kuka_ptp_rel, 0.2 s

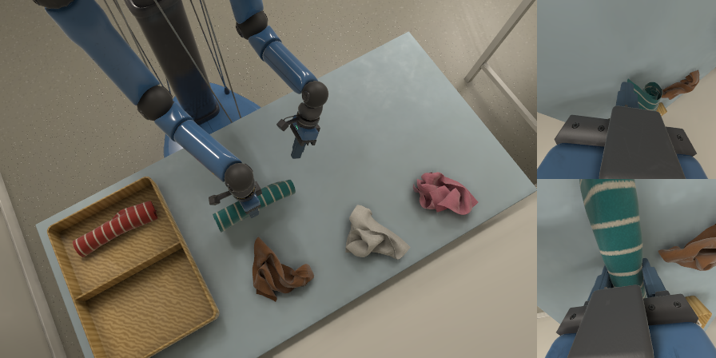R joints -18 29 66 -2 -90 -71, 599 -50 90, 9 -1 -100, 100 0 9, 52. L joints 6 3 96 28 -84 72, 524 161 89, 30 -43 -85, 91 -13 39, 0. Torso joints 759. Base. Camera 932 -107 1318, -29 12 -95, 49 87 -4

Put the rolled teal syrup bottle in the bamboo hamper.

R: PTP_REL {A1 2.43, A2 -3.20, A3 8.95, A4 0.25, A5 -5.99, A6 -2.56}
R: GRIP(41.7)
L: PTP_REL {A1 -0.01, A2 -0.06, A3 0.12, A4 -0.01, A5 -0.02, A6 0.02}
L: GRIP(0.1)
